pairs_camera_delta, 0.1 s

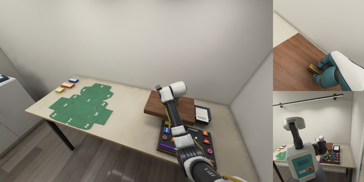R 227 76 772, 0 77 64, 29 -61 74, 0, tips 16 37 124, 21 53 125, 4 51 124, -12 54 121, -27 56 109. Base. Camera 705, 0 -77 -64

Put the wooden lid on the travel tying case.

position x=+1 y=+0 z=-1 grip=+1 thumb thumb_x=+0 thumb_y=+19 thumb_z=-7 index index_x=-1 index_y=-10 index_z=-4 middle middle_x=+0 middle_y=-3 middle_z=-2 ring ring_x=+0 ring_y=-3 ring_z=-1 little little_x=+0 little_y=-1 little_z=+0 | base forward=-51 left=-13 turn_left=+0.1
